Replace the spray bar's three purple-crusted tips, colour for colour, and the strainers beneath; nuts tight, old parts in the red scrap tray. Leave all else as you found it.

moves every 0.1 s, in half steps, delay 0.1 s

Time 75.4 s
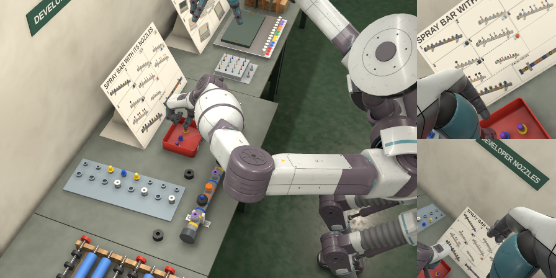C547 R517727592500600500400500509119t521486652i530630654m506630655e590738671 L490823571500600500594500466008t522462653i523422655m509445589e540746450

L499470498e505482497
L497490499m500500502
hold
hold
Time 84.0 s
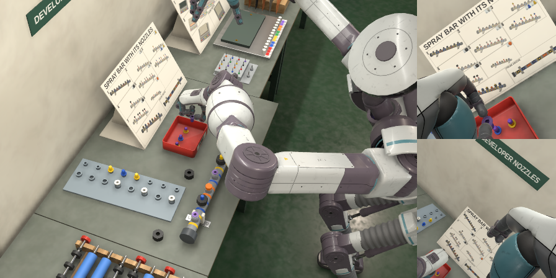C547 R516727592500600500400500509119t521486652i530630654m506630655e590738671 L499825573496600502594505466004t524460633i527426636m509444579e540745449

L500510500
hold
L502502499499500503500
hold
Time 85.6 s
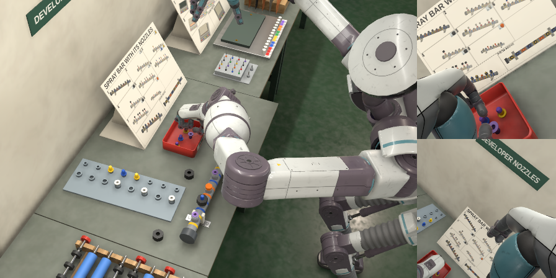C547 R517727592500600500400500509119t521486652i530630654m506630655e589738671 L499840573494600502594506466006t524461633i527425636m509444579e538755451

Lt500502501m500502509
Lm500502509
L500494500i500498500m500500507
L500470500t500502500i500498500m500499505
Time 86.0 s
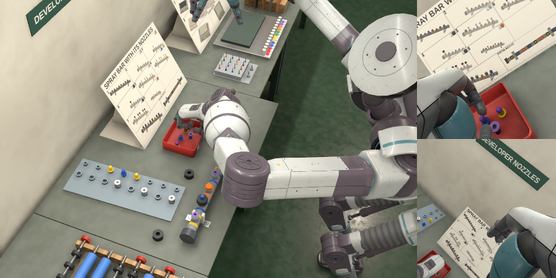C547 R517727592500600500400500509119t521486652i530630654m506630655e589738671 L499840573494600502594506466009t524463634i526421636m509447589e538755451

L500442500e507466493
Re500500500 L501416497e512448490
L500406488e517448478
L494416461m500500501e523454455
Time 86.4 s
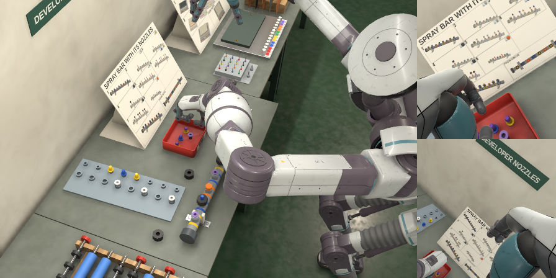C547 R517727592500600500400500509119t521486652i530630654m506630655e589738671 L499824572494600502594507466011t524465633i526420636m509446592e540746448

L487440430e529470430
L482466407e534484415
L483490397e536504407
L480498394e540506406
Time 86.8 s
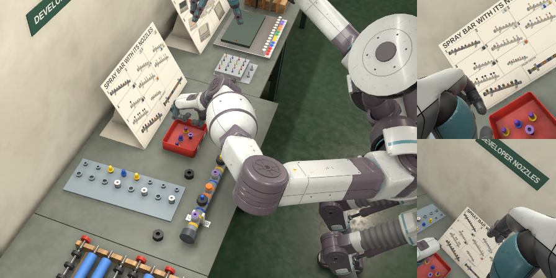C547 R517727591500600500400500509119t521486652i530630654m506630655e589738671 L496816554494600502594507466012t524465633i526420636m509446593e547742431

L480500394e542512409
L481500396e546512412
L483502395e549510417
L480500394e551514420
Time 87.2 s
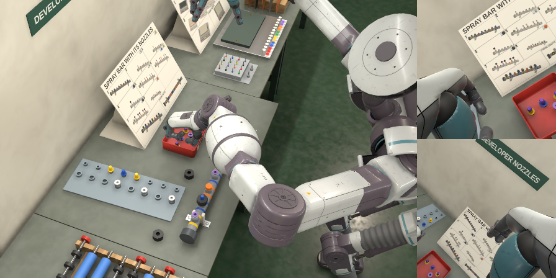C547 R517727592500600500400500509119t521486652i530630654m506630655e589738671 L492816532494600502594506466012t524465633i526420636m509446593e557745412

L479500392e553516424
L480506394e556518424
L482516400e550520437
L485542413e542530447
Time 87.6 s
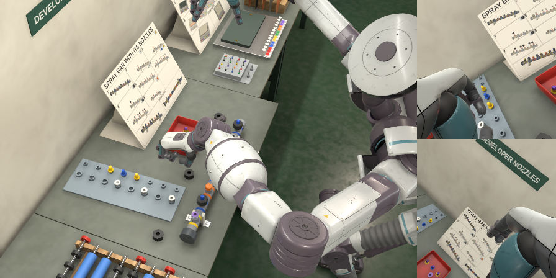C547 R517727591500600500400500509119t521486652i530630654m506630655e589738671 L487817509494600502594506466012t524465633i526420636m509446593e568748396

L487568430e531536459
L490586450e516540476
L492584469e505538485
L496572479e504534491
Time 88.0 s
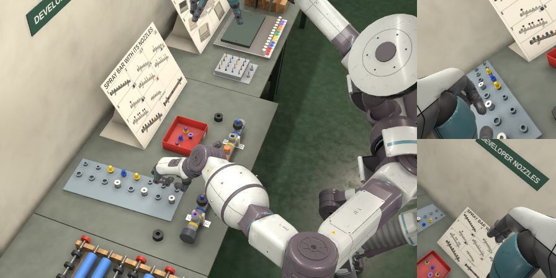C547 R517727591500600500400500509119t521486652i530630654m506630655e589739671 L485833498494600502594506466012t524465633i526420636m509446593e572757390

L498552485e501524494
L500524493
hold
hold
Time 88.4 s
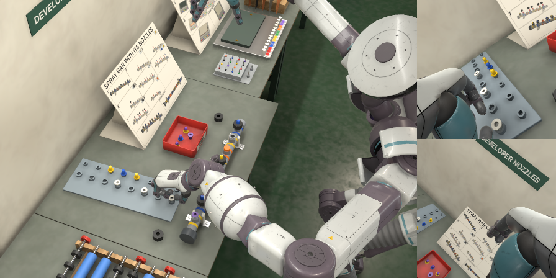C547 R517727591500600500400500509119t521486652i530630654m506630655e589739671 L485840496494600502594506466012t524465633i526420636m509446593e573760389

hold
L504516510
L505530516
L506530513
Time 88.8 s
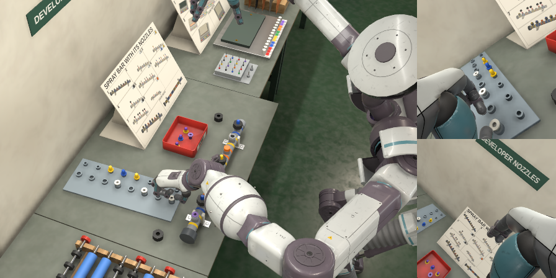C547 R517727592500600500400500509119t521486652i530630654m506630655e589739671 L486843497494600502594506466012t524465633i526420636m509446593e571761390

L502520503
L500510500
hold
hold
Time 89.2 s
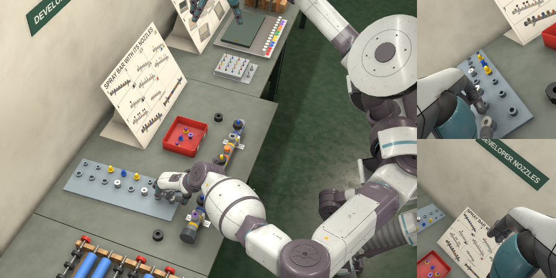C547 R517727591500600500400500509119t521486652i530630654m506630655e589739671 L486846498494600502594506466012t524465633i526420636m509446593e571763391

Lt500498500i500502500
Lt500495500i501505500
Li501505500
Li501505500
Lt500498500i500505500
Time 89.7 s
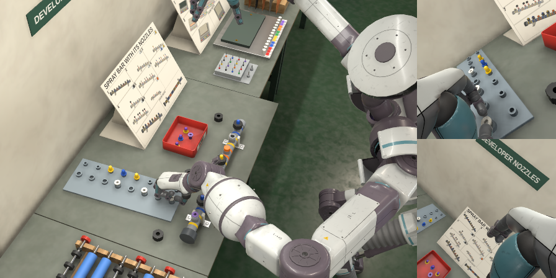C547 R517727592500600500400500509119t521486652i530630654m506630655e589739671 L486846498494600502594506466004t524460633i527425636m509446593e571763391

Lt500498500i500505500
Lt500501499i500502499
Lt501498498i501503497m500500497
Lt500495497i501505496m500501496
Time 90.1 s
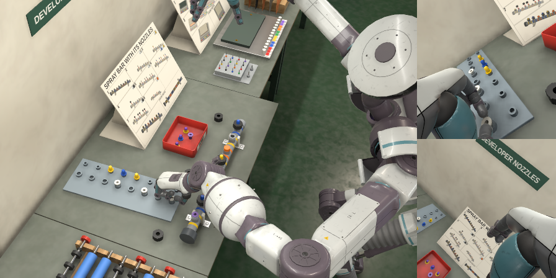C547 R517727592500600500400500509119t521486652i530630654m506630655e589739671 L486846498494600502594506466005t524462633i527427636m509446592e571763391

Lm500501496
Lt500493498i501506498m500500496
Lm500500496
Lm500500496
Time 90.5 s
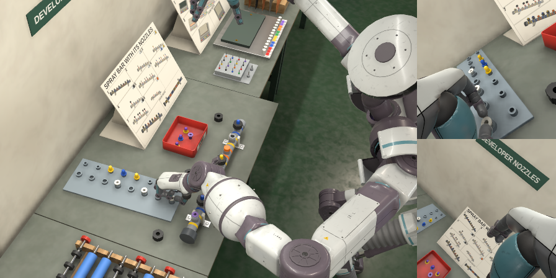C547 R517727592500600500400500509119t521486652i530630654m506630655e589739671 L486846498494600502594506466004t524461634i527427636m509446587e571763391

Lm500500496
hold
L500500500m500500496
L500492500
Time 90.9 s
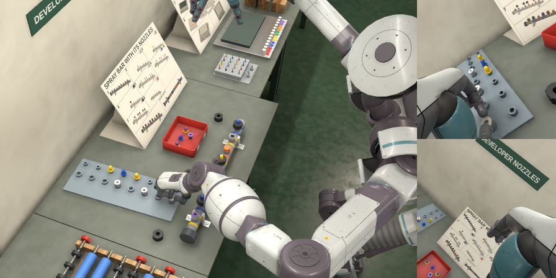C547 R517727592500600500400500509119t521486652i530630654m506630655e589739671 L486846498494600502594506466004t524461634i527427636m509446582e571763391

L500480500
L500468500m500499498e503482501
L500458500e504476500
L500436500e510468494
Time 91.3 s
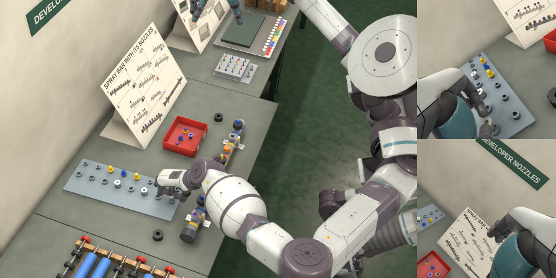C547 R517727591500600500400500509119t521486652i530630654m506630655e589738671 L486840498494600502594506466004t524461634i527427636m509445579e572760390

L503416501e513464494
L510402512e508456502
L523406528e503454508
L543434553
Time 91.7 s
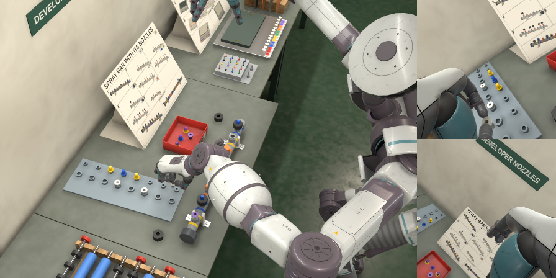C547 R517727591500600500400500509119t521486652i530630654m506630655e589738671 L488821500494600502594507466004t524461634i527427636m509445579e574751390

L560464576
L570490584e469478536
L572498587e462480545
L573500589e458482550
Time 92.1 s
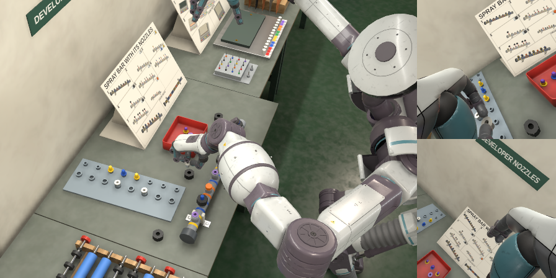C547 R517727592500600500400500509119t521486652i530630654m506630655e589738671 L502816517494600502594507466004t524461634i527427636m509445579e568746398

L573502589e455482559
L572500587e455478564
L572502587e454478569
L572500587e454476577
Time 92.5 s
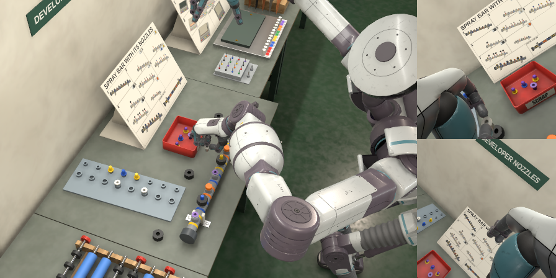C547 R517727592500600500400500509119t521486652i530630654m506630655e589738671 L518816536494600502594507467004t524461634i527427636m509445579e558742411

L572502587501502497500e455480585
L570504584e457486589
L565508577e460490587
L547520556e469500567
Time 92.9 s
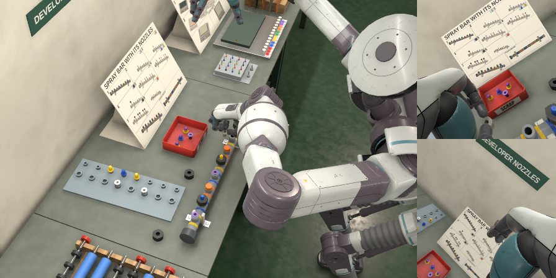C547 R517727592500600500400500509119t521486652i530630654m506630655e589738671 L533817553494600502594506466004t524461634i527427636m509445579e549739429

L529532534e477510543
L513526513
hold
hold
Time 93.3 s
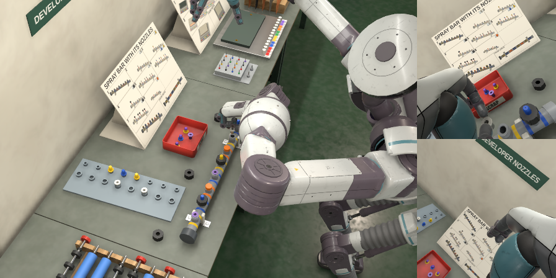C547 R517727592500600500400500509119t521486652i530630654m506630655e589738671 L536821558495600502594506466004t524461634i527427636m509445579e546740435

hold
L504514510
L505528516
L504532514
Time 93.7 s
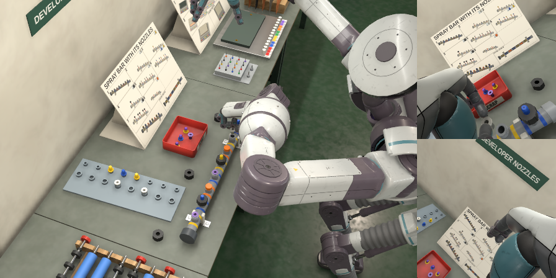C547 R517727591500600500400500509119t521486652i530630654m506630655e589738671 L537824559495600502594506466004t524461634i527427636m509445579e544742438

L500524507
L501518502
L502514499
L500516500e498504508
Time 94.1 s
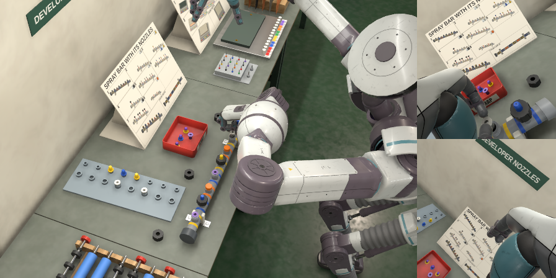C547 R517727591500600500400500509119t521486652i530630654m506630655e589738671 L537828560495600502594506466004t524461634i527427636m509445579e543745439

L500518500
L500518500
L500514500
L500510500
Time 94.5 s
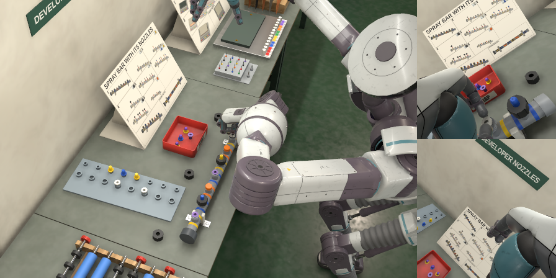C547 R517727592500600500400500509119t521486652i530630654m506630655e589738671 L537832560495600502594506466004t524461634i527427636m509445579e542747440

L500506500t500496498i501505498m500499500
Lt500499499i500502499m500499500
Lt500501500i500499500m500501500
Lm500501500
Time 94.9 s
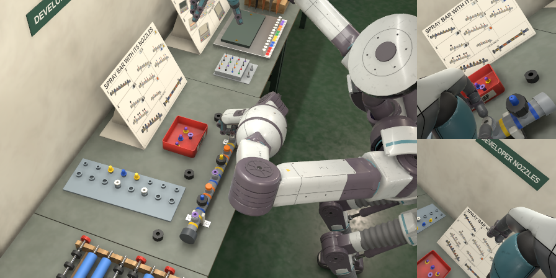C547 R517727592500600500400500509119t521486652i530630654m506630655e589738671 L537833560495600502594506466005t524461633i527426636m509445579e542747440

Lt500501500i500498500
Lt500502500
Lt500504501i499497500
Lt500507500i499494499m500500504
Lm500500507
Lt500502500m500501510
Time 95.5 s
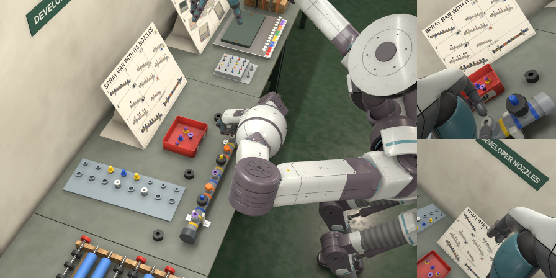C547 R517727592500600500400500509119t521486652i530630654m506630655e589738671 L537833560495600502594506466013t524466633i526421636m509445581e542747440

Lt500498500m500500508
Lt500497500m499500506
hold
Lm500500502
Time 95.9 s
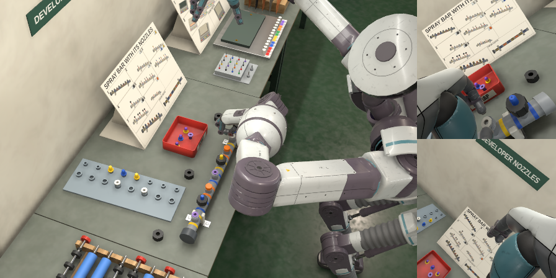C547 R517727592500600500400500509119t521486652i530630654m506630655e589738671 L537833560495600502594506466013t524466633i526419635m508446591e542748440

Lt500499500
L500496500
L500472500
L500446496e514466491
L490436469e528458454
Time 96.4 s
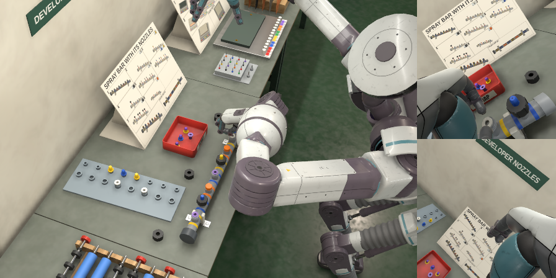C547 R517727592500600500400500509119t521486652i530630654m506630655e589738671 L537829560495600502594506466012t524464633i526419635m509446592e543744439

L478444436e542468421
L468464409e552488396
L464486395500498500500e558508385
L461500390e564520384
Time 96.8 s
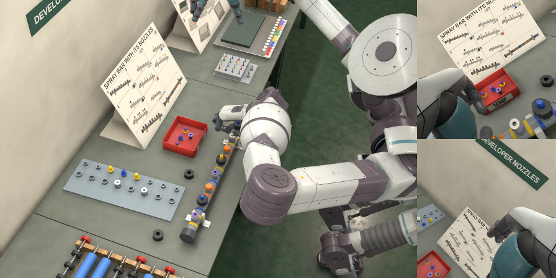C547 R517727592500600500400500509119t521486652i530630654m506630655e589738671 L532819546494600502594506466012t524464633i526419635m509446592e554741418

L462502391e570522390
L463502396e572522397
L467508403e568530412
L476524428e547532440
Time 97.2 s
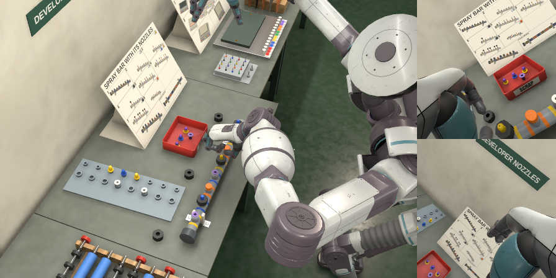C547 R517727592500600500400500509119t521486652i530630654m506630655e589738671 L524820523494600502594506466012t524464633i526419635m509446592e569746397

L485534457e525526468
L492526484e509512487
hold
hold
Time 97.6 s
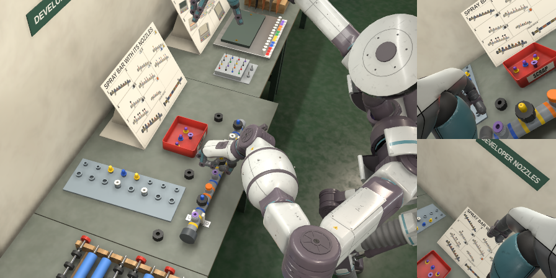C547 R517727592500600500400500509119t521486652i530630654m506630655e589738671 L521825515495600502594506466012t524464633i526419635m509446592e572750392

hold
L503516505
L502532511
L501536509
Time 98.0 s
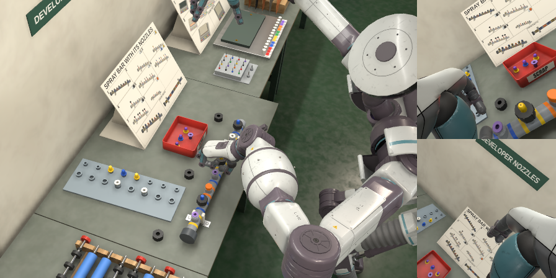C547 R517727591500600500400500509119t521486652i530630654m506630655e589738671 L522827516495600502594506466012t524464633i526419635m509446592e570751393

L500530504
L501522502
L501514502
hold
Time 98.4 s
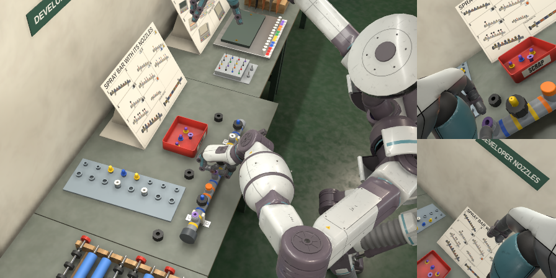C547 R517727592500600500400500509119t521486652i530630654m506630655e589738671 L522832517495600502594506467012t524464633i526419635m509446592e569754394

hold
hold
Lt500497500i500503500
Lt500496500i501505500
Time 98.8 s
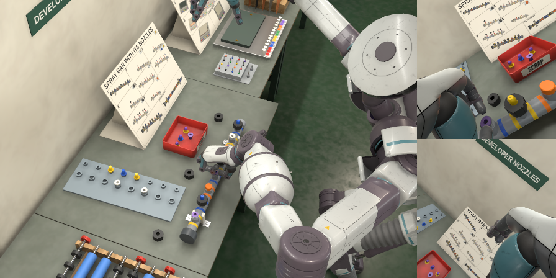C547 R517727592500600500400500509119t521486652i530630654m506630655e589738671 L522833517495600502594506466011t524464633i526419635m509446592e569755394

hold
Lt500502500i501505500
Li500505500
Li500505500
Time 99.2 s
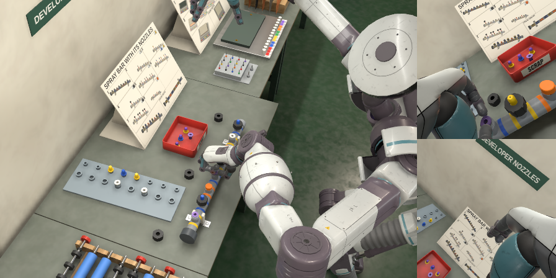C547 R517727592500600500400500509119t521486652i530630654m506630655e589738671 L522833517494600502594506466007t524463634i527426635m509446592e569755394

Li500505500
L502502499t500498500i500501500
Lt500496499i500502499m500500499
Lt501494498i501504497m500501496
Li501505497
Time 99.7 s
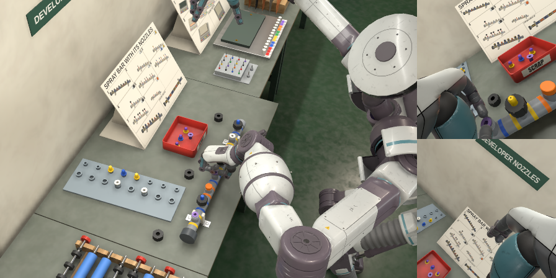C547 R517727592500600500400500509119t521486652i530630654m506630655e589738671 L522833517494600502594506467005t524463633i527427636m509446591e569754394

Lt500494498i501507497m500500496
Lt500494498m500500496
Lm500500496
Lm500500496
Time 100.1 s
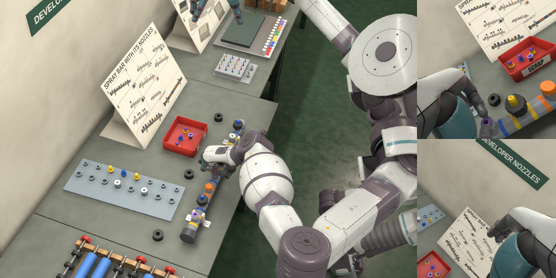C547 R517727592500600500400500509119t521486652i530630654m506630655e589738671 L522833517494600502594506467005t524462633i527427635m509446585e569754394

hold
Lm500500496
hold
hold
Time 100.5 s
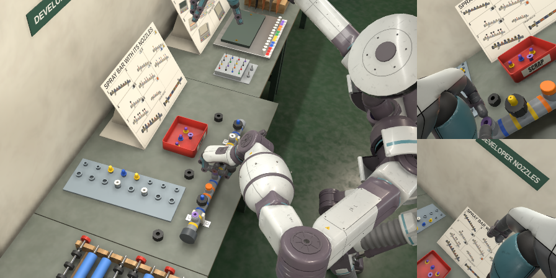C547 R517727592500600500400500509119t521486652i530630654m506630655e589738671 L522833517494600502594506467005t524462633i527427635m509446581e569754394

L500500500m500499498
hold
L502498499
L502496499i501506497m500499499
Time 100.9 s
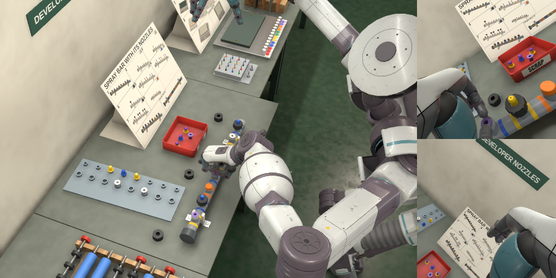C547 R517727592500600500400500509119t521486652i530630654m506630655e589738671 L522833517494600502594506467005t524462633i527427636m509445579e569754394

L500494500
L500490500e500488504
L500484500
L501478502t501496498i501505498
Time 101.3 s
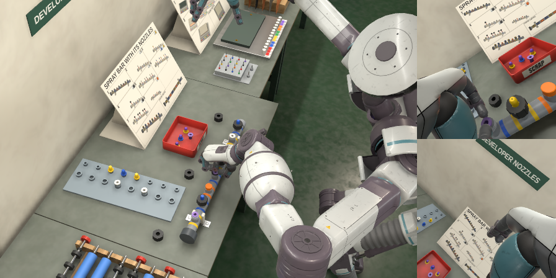C547 R517727591500600500400500509119t521486652i530630654m506630655e589738671 L522830517494600502594506466005t524462633i527427636m509445578e569752394

L502476499t501498499i501503499m500500502
L500470500m500500503
L500474500m500500504
L500486500t500497499
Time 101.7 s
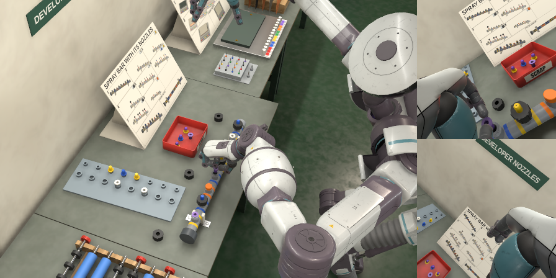C547 R517727592500600500400500509119t521486652i530630654m506630655e589738671 L522825517494600502594506466006t525462633i527428636m509445581e570750394

hold
hold
hold
L499476503e504480502
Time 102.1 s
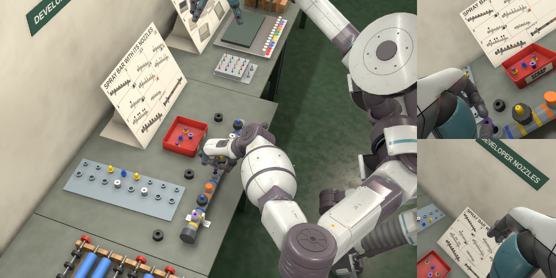C547 R517727592500600500400500509119t521486652i530630654m506630655e589738671 L522825517494600502594506466006t524462634i527428636m509445583e570750394

L495454510
L481454538498496501500m500501501
L465468567500492500500
L453486587500490500500i500504498e431470593
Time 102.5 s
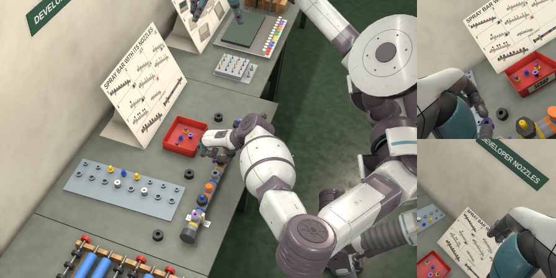C547 R517726591500600500400500509119t521486652i530630654m506630655e589738671 L518816524494600502595506469005t524462634i527428636m509445583e565744401

L449498591500490500500m500500499e431478600
L450500593500488500500t500496498e435484603
L452500592501488502500m500499498e440494604
L452500592499490503500t500495498i501505498m500499497e447494607
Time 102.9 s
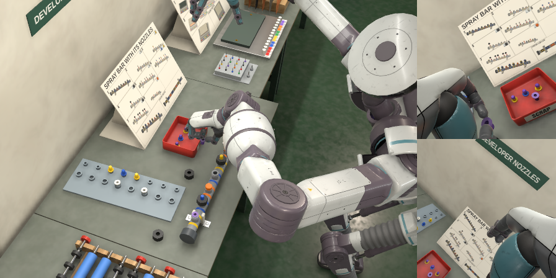C547 R517727592500600500400500509119t521486652i530630654m506630655e589738671 L507816544495600501597505477005t524462634i527428636m509445582e551740423

L452506589499490503500t500494498e454498603
L456522580501490502500i501506497m500500498e461508591
L462538567501490502500
L475546542501494502500
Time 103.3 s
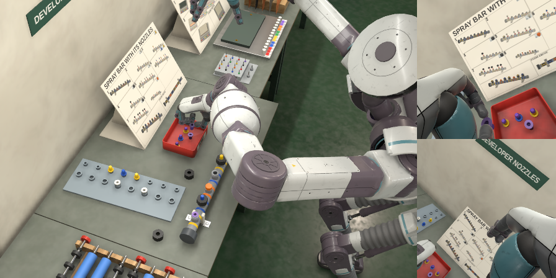C547 R517727592500600500400500509119t521486652i530630654m506630655e589738671 L498820561495600500599505484005t524462634i527428636m509445579e543742443

L488546519501496502500t501494497
L496530505
Lt501496498i501504498
Lt500497499i501503499m500500501
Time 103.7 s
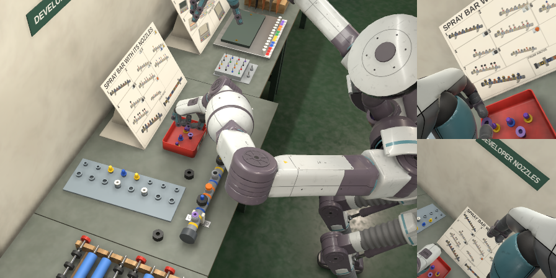C547 R517727591500600500400500509119t521486652i530630654m506630655e589738671 L497826564494600501599506486005t524462634i527428636m509445579e540746447

Lm500500502
L500504500m500500503
L499522498i500503498e498506504
L499542498e494518506
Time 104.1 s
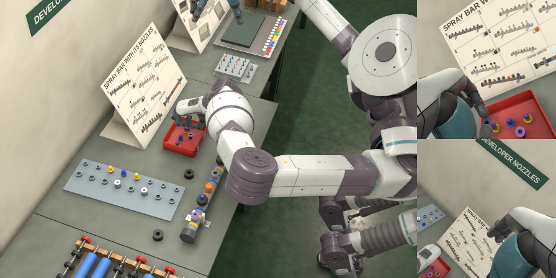C547 R517727592500600500400500509119t521486652i530630654m506630655e589738671 L497828564494600501599506486005t524462634i527428636m509445582e540747447

L500554500e493528507
L500556500m500501501e493528507
L498542501e494522506
L500528500t500498499i500502499m500500501
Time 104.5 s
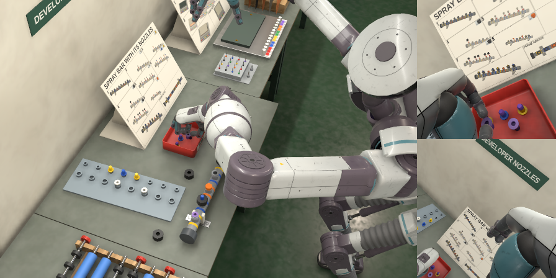C547 R517727592500600500400500509119t521486652i530630654m506630655e589738671 L496838564494600501599506486005t524462634i527428636m509445583e539752448

Lt500499500i500501500m500499500
Lt500501500i500499500m500499499
L500500500
Lt500502500i500498500
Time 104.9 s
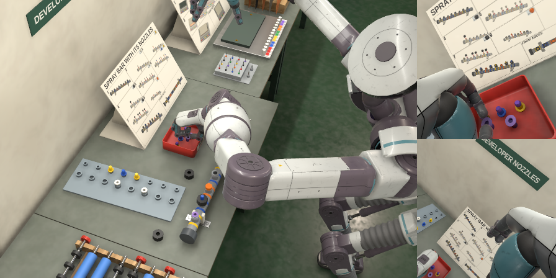C547 R517727592500600500400500509119t521486652i530630654m506630655e589738671 L497840564494600501599506486006t524463634i527427636m509444582e539753448

Lt500503500i499494500m500501504
Lt500501500m500501506
Lt500499500m500500507
L500492500t500500499i500497500m500500506
